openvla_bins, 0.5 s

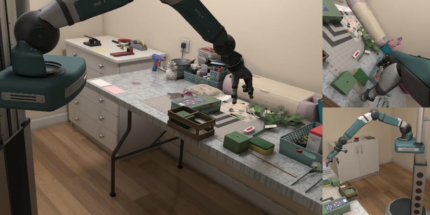R 308 -36 1339, 8 97 21, 76 -20 62, 61, tips 15 -5 124, 16 98 125, 6 44 74. Camera 655, 5 -93 -37

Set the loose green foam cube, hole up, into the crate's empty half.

126 164 142 128 128 128 160 128 128 128 128 128 128 128 128 128
